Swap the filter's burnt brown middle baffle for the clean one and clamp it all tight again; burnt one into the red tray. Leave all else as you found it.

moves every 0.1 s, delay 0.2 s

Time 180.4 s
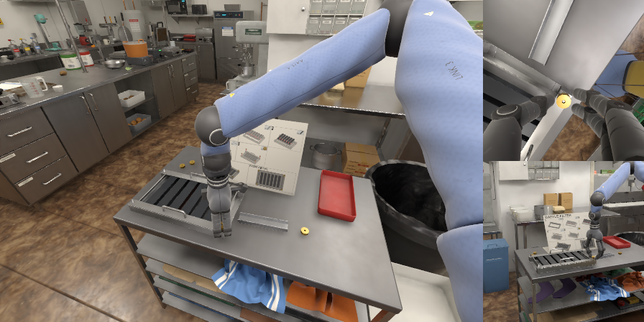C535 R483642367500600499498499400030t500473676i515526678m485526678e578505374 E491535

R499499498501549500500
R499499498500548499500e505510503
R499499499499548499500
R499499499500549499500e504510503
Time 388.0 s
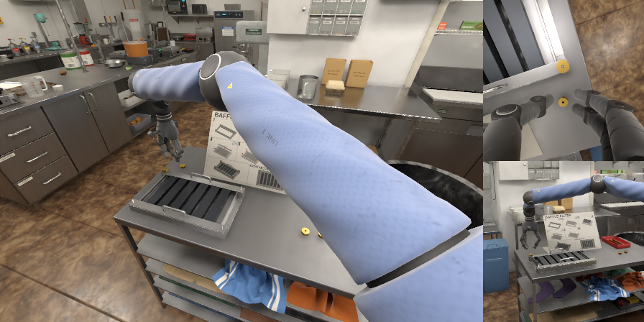C535 R424635456500600499415501553032t500472677i515526678m485526678e492529368 E491535

R510524509500468500500e495524502
R505526505500481500500e496525503
R502518502501492500500
R500511498
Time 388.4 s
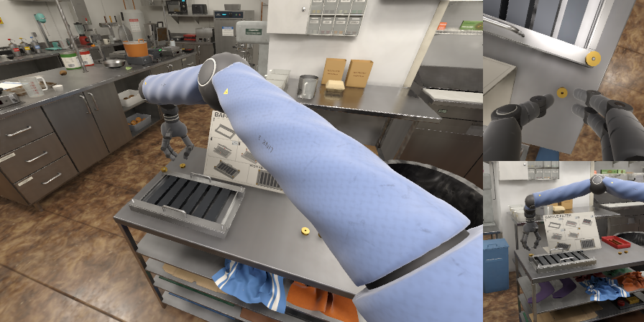C535 R428642462500600499400500500032t500472677i515526678m485526678e492533368 E491535

R500505498
hold
hold
hold
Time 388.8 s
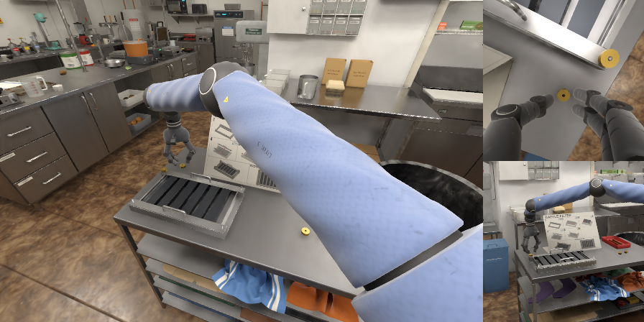C535 R428647462500600500400500496032t500472677i515526678m485526678e492535369 E491535

R501499498
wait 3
R500499498
hold
hold
R500499497
hold
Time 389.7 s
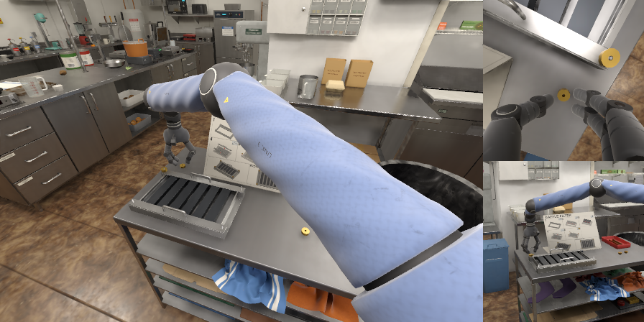C535 R428647462500600500400500497032t500472677i515526678m485526678e493535369 E491535

R501499498
hold
hold
R500502497
R500507496
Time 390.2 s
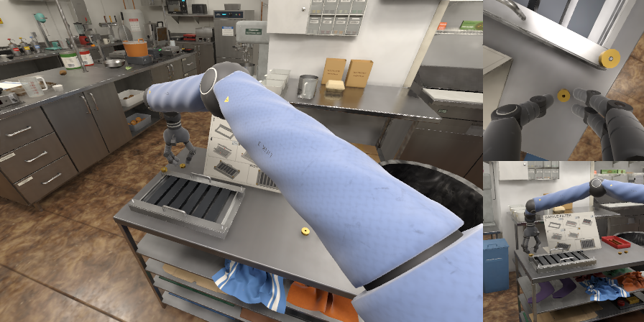C535 R428647462500600500400500497032t500472677i515526678m485526678e493535369 E491535

R500510496e497518502
R501508498e495521501
R501506499
R501504499
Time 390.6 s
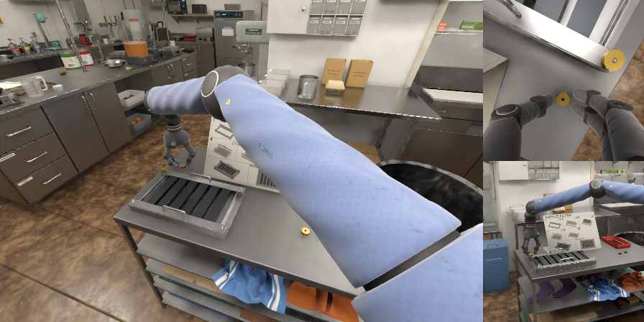C535 R428651461500600500400500497032t500472677i515526678m485526678e493538370 E491535

R501501498
hold
hold
hold
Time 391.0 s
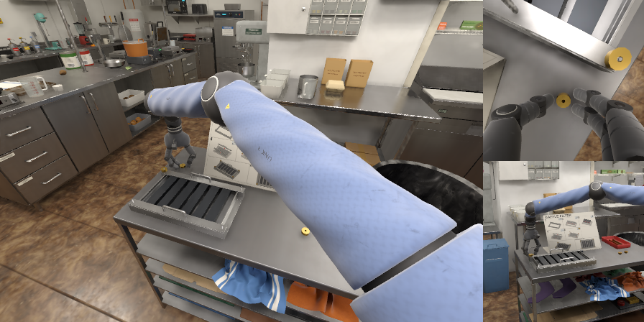C535 R428652461500600500400500497032t500472677i515526678m485526678e493540370 E491535

Rt500505500i500496500m500496500
R500499498
Rt500505500i500496500
Rt500505500i500496500m500496500
Rt500505500i500496500m500496500
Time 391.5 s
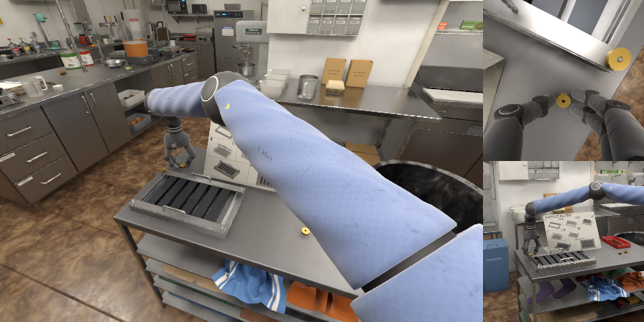C535 R428652461500600500400500497024t500476677i515523678m485523678e493540370 E491535

Rt500505500i500496500
Rt500499500i500496500m500501500
Ri500495500
Rt500504498i500499499m500498499
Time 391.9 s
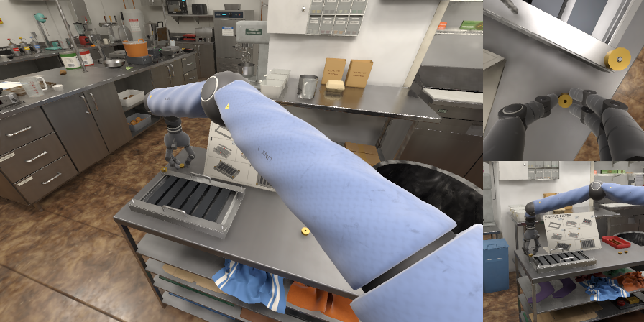C535 R428652461500600500400500497018t500479677i515519678m485521678e493540370 E491535

Rt500509497i500498499m500495499
hold
Rt500506498
Ri500497499m500494499
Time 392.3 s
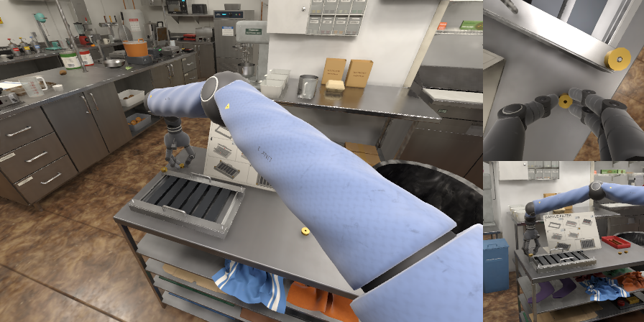C535 R428652461500600500400500497016t500481676i515518678m485522678e493540370 E491535

Rt500506498i500496498m500493498
hold
R501497498i500496499
R501491498
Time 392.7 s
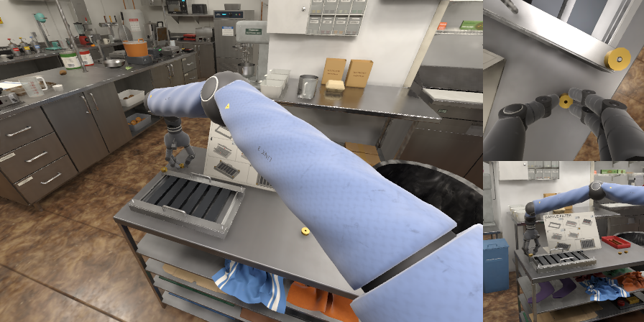C535 R428652461500600500400500497015t500481676i515518677m485521678e493540370 E491535

R501483498500499500500
R500476497500497500500
R499472494500494500500e499490498
R498471490500486500500e500489498
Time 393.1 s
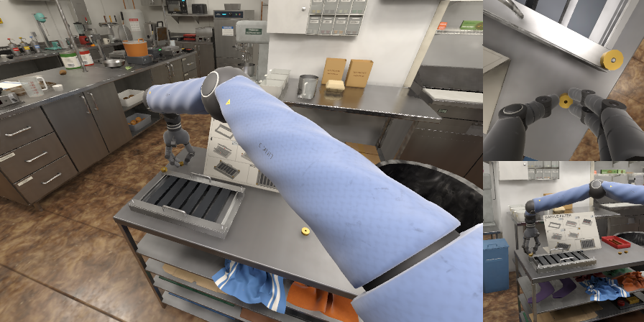C535 R428648461500600500400500495015t500481676i515517678m485521678e493537369 E491535

R496473485500476500500e501486498
R493480479500463500500t500507498m500492497e504479498
R491489473500454499500t500508498m500491497e506474496
R491496471499450499500t500509497i500495498e502474493
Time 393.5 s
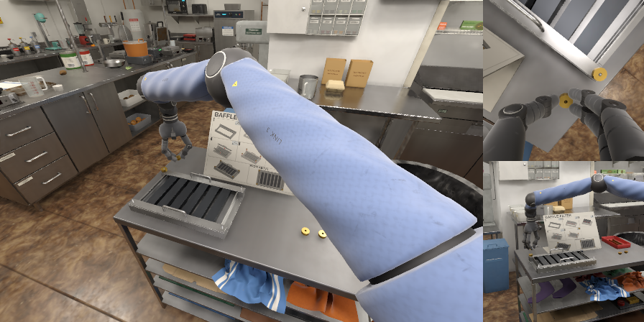C535 R426636456500600501408500462015t500481676i515517678m485521678e497525369 E491535

R490498471499448500500m500491497e499473491
R489498471499447500500m500490497e497475490
R489498471499447500500e496478489
R489498471499448500500e492479487
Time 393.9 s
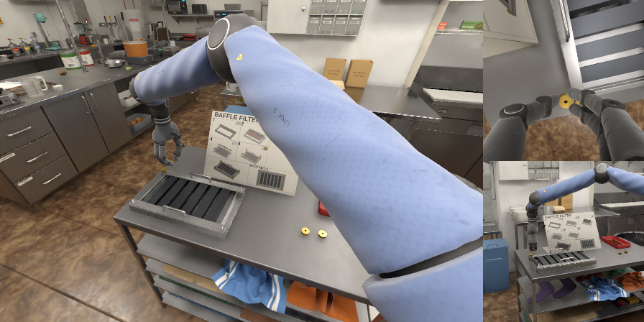C535 R422635445500600501458501409015t500482676i515517677m485521678e499512366 E491535

R490498472499449500500e490479485
R489498471499449500500e488480484
R490498471499448501500
R489498472500448501500
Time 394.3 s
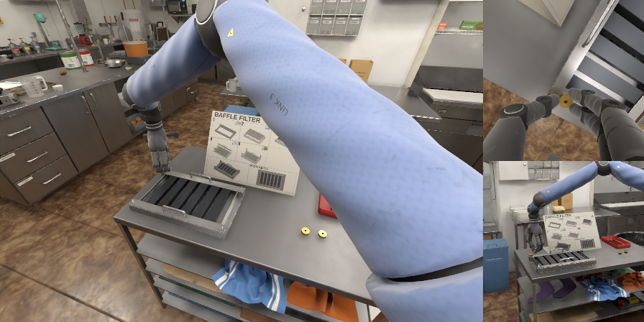C535 R418635435501600500523500403015t500482676i515517677m485521678e496503361 E491535

R489498472500449501500
R489498472499449500500
R490499472499449500500
R490499473499451500500e495496494
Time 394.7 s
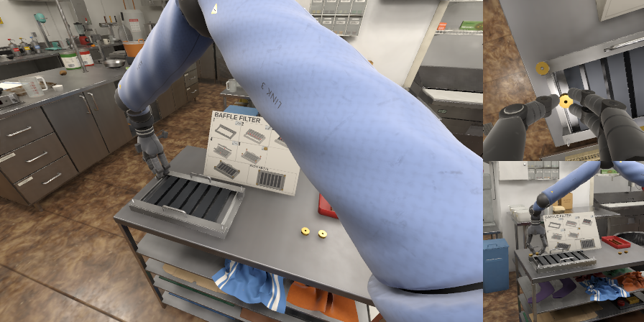C535 R412635422500600500588500453015t500482676i515517677m485521678e491493353 E491535

R490499475500453501500e498498498
R490499476499455501500e501501501
R491499476499455500500e500502501
R491499475500455500500e499502500
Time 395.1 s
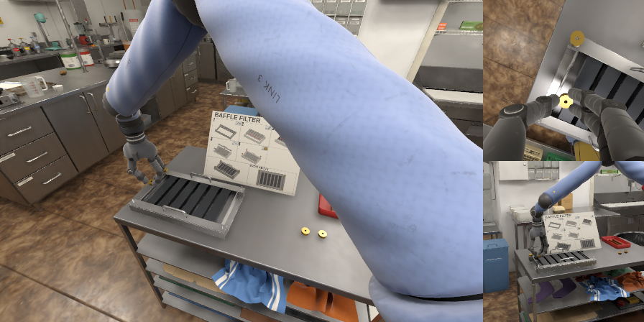C535 R408635412500600500598500520015t500482676i515517677m485521678e489490350 E491535

R490498475500455500500e498500499
R490499475499455500500e499503501
R490499477499457500500e502507506
R493501479499461500500e505511510
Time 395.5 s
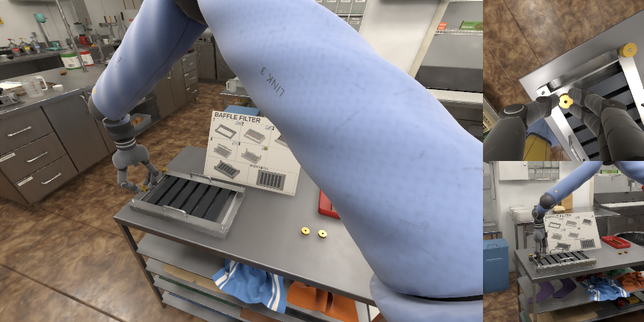C535 R404635402500600500566500575015t500482676i515517677m485521678e489489349 E491535

R495500485500472500500e504511509
R496502490500483500500e502512508
R498503494500492500500e501512508
R499503497500497500500i500496499m500489496e501511507
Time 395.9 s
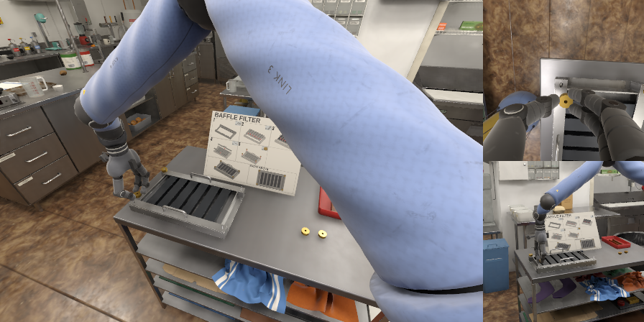C535 R402636396500600500530500595015t500482676i515517677m485521678e491491352 E491535

Re500508505
hold
hold
hold
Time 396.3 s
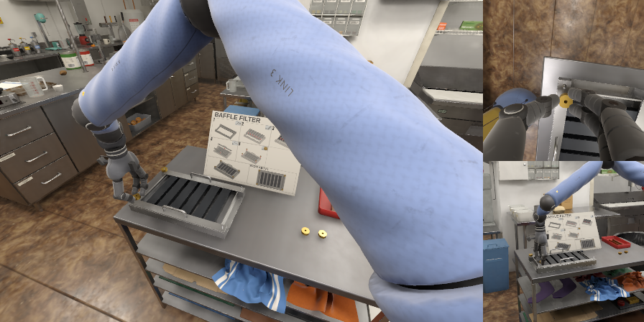C535 R401637395500600500525500597015t500482676i515517677m485521678e492494354 E491535

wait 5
R500498500
hold
hold
hold
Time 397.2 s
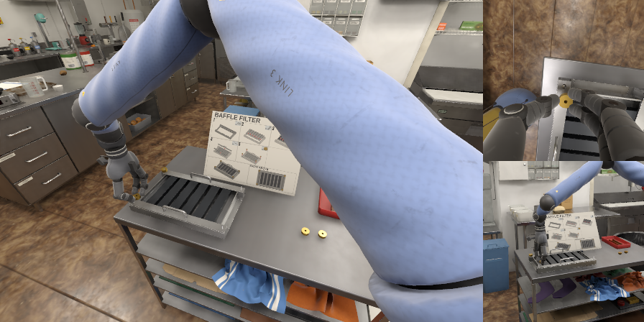C535 R401637395500600499525501597015t500482676i515517677m485521678e492494354 E491535

R496499499501497500500e496507501
R491500499501494500500e492510501
R489501499500493500500e491513502
R490502500500493500500e492513502
R494503500e495513504
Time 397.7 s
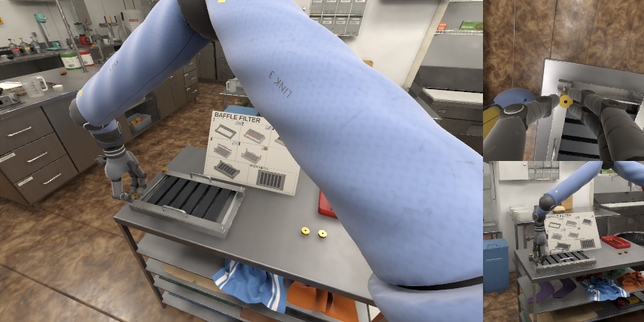C535 R399637395500600500520500598015t500482676i515517677m485521678e490496354 E491535

R498504499e499513506
R500507498e501514508
R500510498e501515508
R500511499e499514507
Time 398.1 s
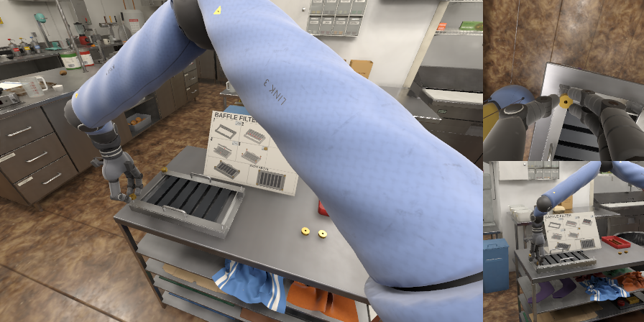C535 R397638396500600500516500599014t500482676i515516677m485521678e490500356 E491535

R499510499t500507498i500498500
hold
hold
hold
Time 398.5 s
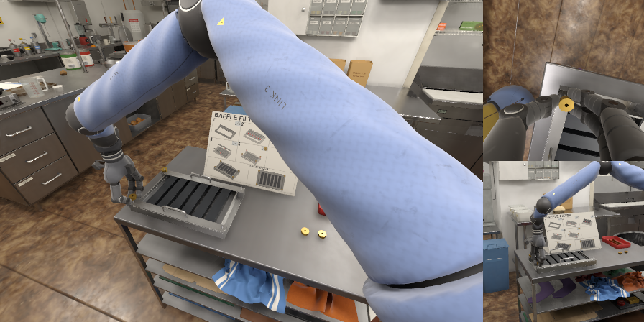C535 R397641396500600500515500599013t500482676i515516677m485520677e490502357 E491535

Rt500505499i500499500m500494498
hold
hold
Rt500503499i500499500m500497499
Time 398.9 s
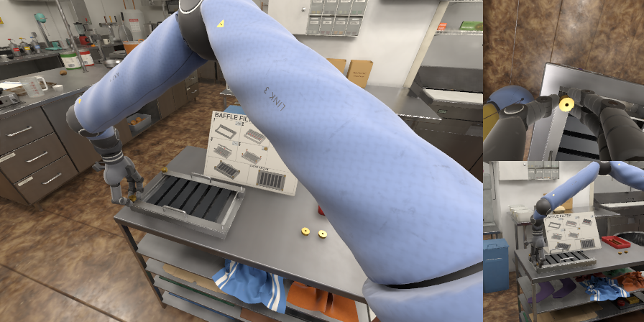C535 R397642395500600500515500599014t500482677i515517678m485519677e490503357 E491535

Rt500500499i500499500m500499500
Rt500499500i500501500m500501500
Rt500497500i500503500m500503500
Rt500497500i500505500m500504500
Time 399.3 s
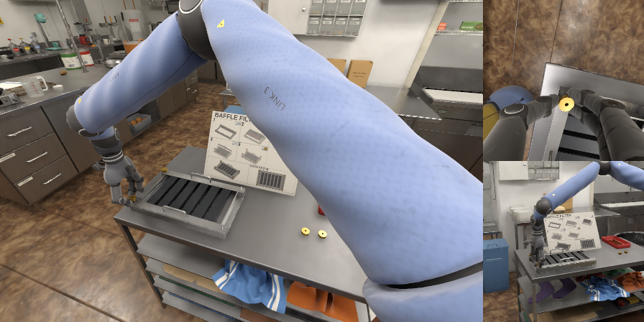C535 R397642395500600500516500599015t500481677i515517678m485520677e490503357 E491535

Rt500493500i500508500m500507500
hold
Ri500504500m500501501
hold
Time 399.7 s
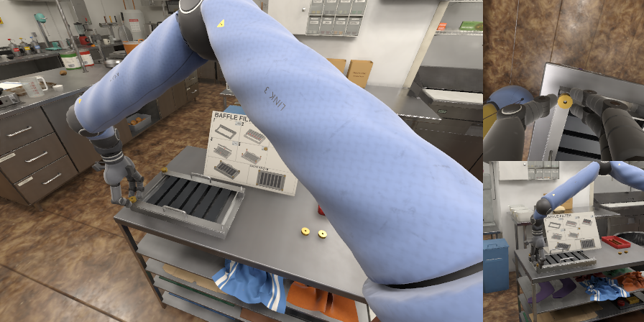C535 R397642395500600500516500599023t500477677i515522678m485524678e490503357 E491535

Rm500498500
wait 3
R501498499
hold
R500497499
hold
